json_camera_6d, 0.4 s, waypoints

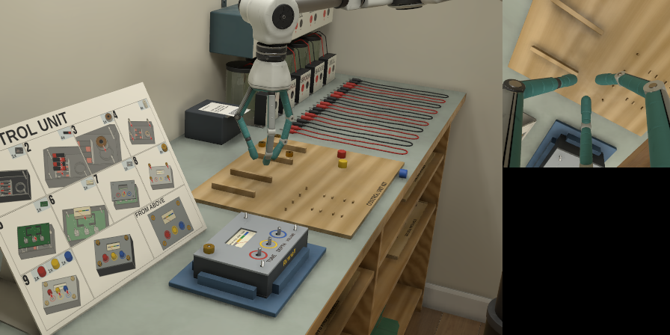R 28 -24 1440, -5 93 38, 92 19 -35, 29, tips 0 -21 200, 18 11 200, -18 10 199. Base. Camera 616, 5 -93 -37
{"arm": {"position": [0.028, -0.024, 1.440], "rotation": [0.390, -0.328, 0.860, 0.919, 0.189, -0.345], "gripper": 0.029, "thumb": [0.000, -0.021, 0.200], "index": [0.018, 0.011, 0.200], "middle": [-0.018, 0.010, 0.199]}, "base": [0.000, 0.000, 0.000]}

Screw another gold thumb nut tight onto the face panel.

{"arm": {"position": [0.076, -0.066, 1.599], "rotation": [0.370, -0.334, 0.867, 0.928, 0.180, -0.327], "gripper": 0.030, "thumb": [0.000, -0.021, 0.200], "index": [0.018, 0.011, 0.200], "middle": [-0.018, 0.010, 0.199]}, "base": [0.000, 0.000, 0.000]}
